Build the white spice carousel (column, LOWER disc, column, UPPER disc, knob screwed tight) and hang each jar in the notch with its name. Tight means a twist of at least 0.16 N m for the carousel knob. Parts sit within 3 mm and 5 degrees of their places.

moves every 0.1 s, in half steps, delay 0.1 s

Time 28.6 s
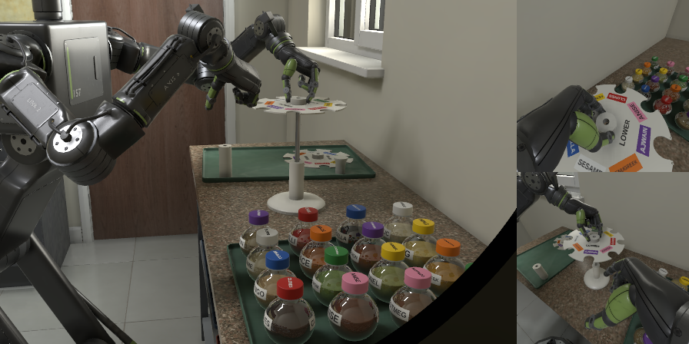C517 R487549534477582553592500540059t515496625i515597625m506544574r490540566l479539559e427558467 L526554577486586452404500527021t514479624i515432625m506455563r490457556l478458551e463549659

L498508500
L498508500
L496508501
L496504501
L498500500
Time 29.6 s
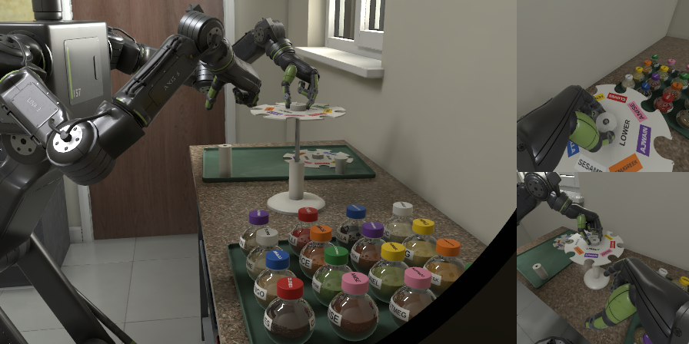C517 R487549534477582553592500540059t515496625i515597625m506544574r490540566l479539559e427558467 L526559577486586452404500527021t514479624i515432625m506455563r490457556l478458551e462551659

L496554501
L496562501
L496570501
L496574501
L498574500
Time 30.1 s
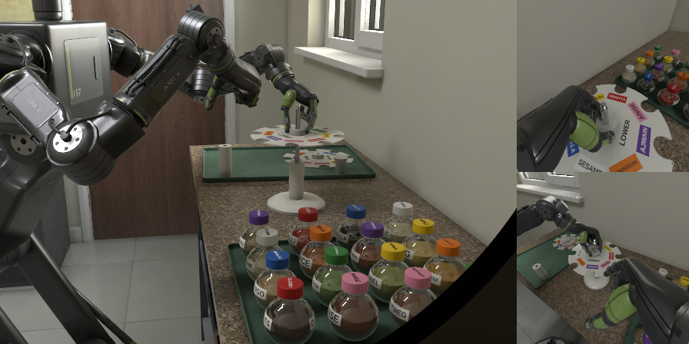C517 R487549534477582553592500540059t515496625i515597625m506544574r490540566l479539559e427558467 L526577577486586451404500527021t514479624i515432625m506455563r490457556l478458551e458560661

L498570500
L496552501
L496530501
L496512501
hold
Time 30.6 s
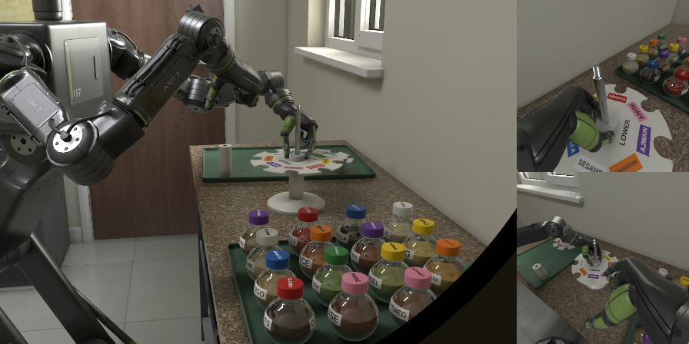C517 R487549534477582553592500540059t515496625i515597625m506544574r490540566l479539559e427558467 L525589577487586451404500527021t514479624i515432625m506455563r490457556l478458551e455565661

hold
L498500500t501473493i505528490
Lt500491499i502510498
L498498500t500501500i500499500
Lt499503500i499497500
Lt499504500i499495500
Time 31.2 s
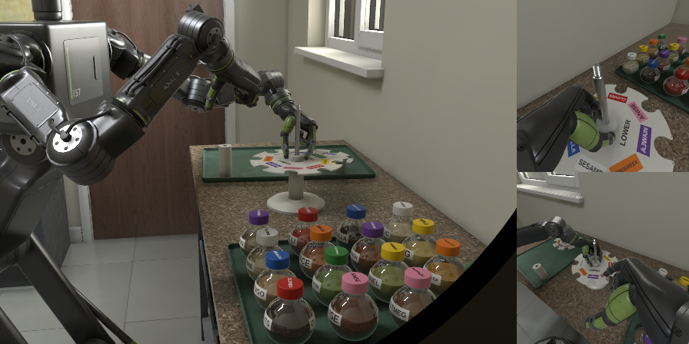C517 R487549534477582553592500540059t515496625i515597625m506544574r490540566l479539559e427558467 L525589577486586451404500527025t515482624i515430626m506455563r490457556l478458551e455565661

Lt500514499i500483499m500501505r500501502l501502503
Lt500527498i500474499m500502507r500502506l500501503
Lt501528498i501479500m500502507r500501504l500501504
Lm500500506
Lt500499500m500499504r500500502
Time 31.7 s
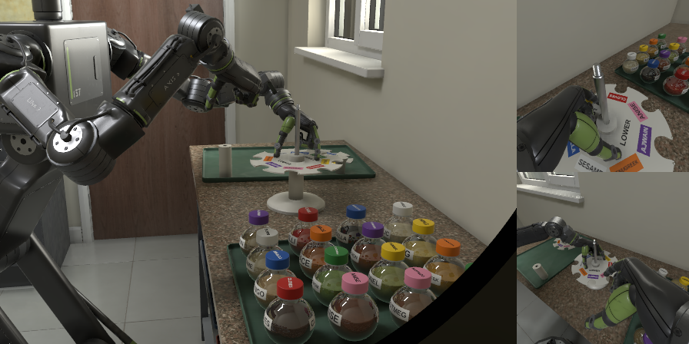C517 R487549534477582553592500540059t515496625i515597625m506544574r490540566l479539559e427558467 L525589577486586451404500527068t515512623i515402626m506458571r490459561l478459555e455565661

L498496502t499492502m500499503l500500502
L503488514r500500502
L505480530t500496501r500500502
L503470552500504500500t500498500r500500502l501500501
L494466568500510500500
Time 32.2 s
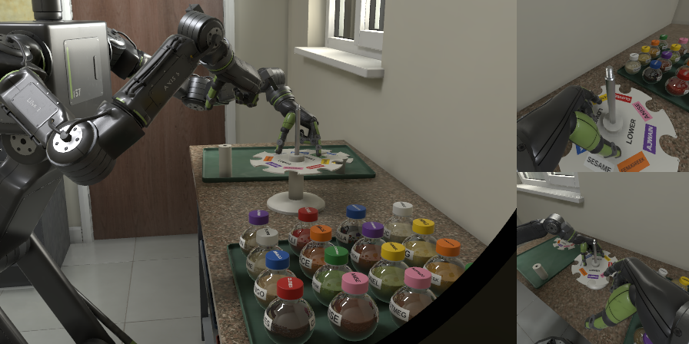C517 R487549534477582553592500540059t515496625i515597625m506544574r490540566l479539559e427558467 L526585586485586452404500529059t515503625i515402626m506457574r490459564l478460558e454563665

L473476572500520500500r500500501
L451492568500530500500r500501501l500501501
L440500564500534500500
L437504558500534502500r500501501
L435506555500536502500l501500501e465484541
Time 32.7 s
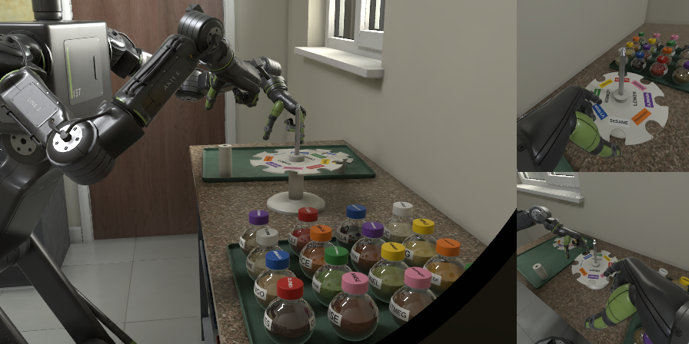C517 R487549534477582553592500540059t515496625i515597625m506544574r490540566l479539559e427558467 L512584604472586458416500555059t515504624i515402626m506457574r490460566l478461559e445559678

L435508555500536500500
L435508557500534500500
L435506557500534502500
L437506554502536502500
L437506554502536500500
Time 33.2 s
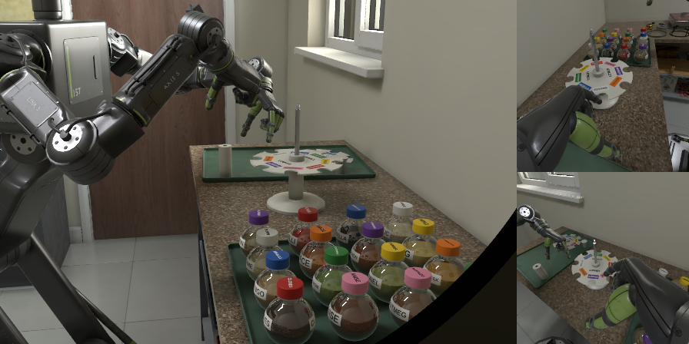C517 R487549534477582553592500540059t515496625i515597625m506544574r490540566l479539559e427558467 L494586620460587469439500579059t515504624i515402626m506457574r490460566l479460560e434555688

L435506555500536500500
L435506555500534502500
L438506550500532502500
L445508545500530500500
L465516529500520500500
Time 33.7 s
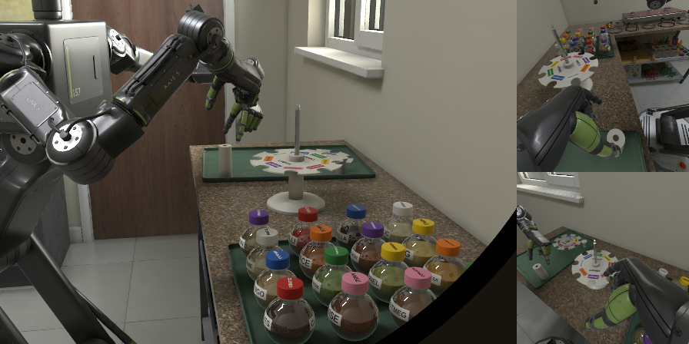C517 R487549535477582553592500540059t515496625i515597625m506544574r490540566l479539559e427558467 L478589634454587482464501593059t515504624i515402626m506457574r490460566l479460560e426549695

L482522513500510502500
L492516503
hold
hold
hold
hold
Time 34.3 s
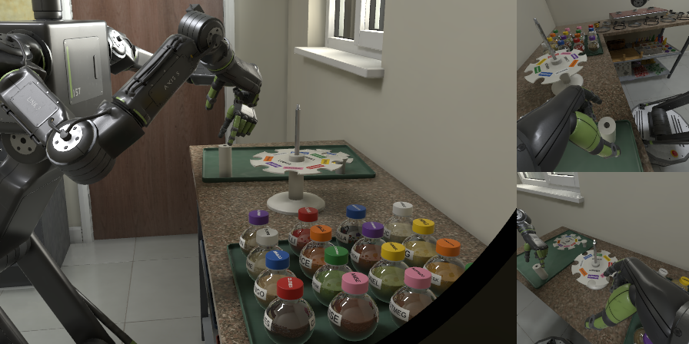C517 R487549534477582553592500540059t515496625i515597625m506544574r490540566l479539559e427558467 L477592635452586483467500594059t515504624i515402626m506457574r490460566l479460560e425550695

L498514498t500494500i500505500
L498530498t500488500i500511500
L498536498t500489500i500510500
L498532498t500489500i500510500
L497518496t500489500i500510500
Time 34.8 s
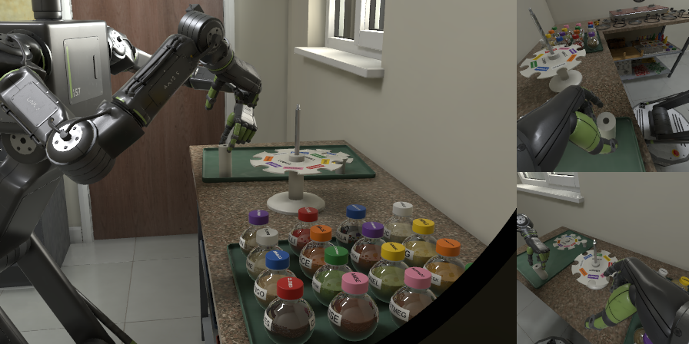C517 R487549534477582553592500540059t515496625i515597625m506544574r490540566l479539559e427558467 L477599635452586483467500594040t515491625i515415626m506457574r490460566l479460560e425553694

L498504498502500498500t500490500i500510500
Lt500491500i500511500
Lt500492500i500513500
Lt500491500i500513500
Lt500490500i500507500
